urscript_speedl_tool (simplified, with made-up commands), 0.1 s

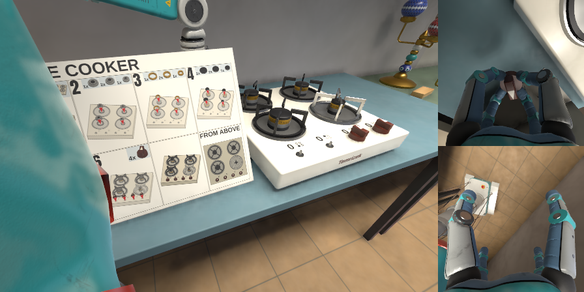R 407 -9 -234, 1 100 1, 15 1 -99, 126, tips 0 -73 123, 72 0 123, 0 72 123, -72 0 123. L -67 234 531, 0 100 -1, 93 0 38, 26, tips 0 20 121, 20 0 121, 0 -20 121, -20 0 121. Base. Head 52 38. Camera 338, 0 61 79, 100 0 0

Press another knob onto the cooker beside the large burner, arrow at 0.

right: speedl(in_tool([0.000, 0.000, 0.000, 0.00, 0.00, 0.00]), a=5)
right: rq_move(0)
right: set_thumb([0.000, 0.000, 0.000])
right: set_index([0.000, 0.000, 0.000])
right: set_middle([0.000, 0.000, 0.000])
right: set_ring([0.000, 0.000, 0.000])
left: speedl(in_tool([0.080, 0.189, -0.127, 0.01, 0.00, 1.30]), a=5)
left: rq_move(232)
left: set_thumb([0.000, 0.000, 0.000])
left: set_index([0.000, 0.000, 0.000])
left: set_middle([0.000, 0.000, 0.000])
left: set_ring([0.000, 0.000, 0.000])
set_base([0.000, 0.000, 0.00])
set_head([0.00, 0.00])
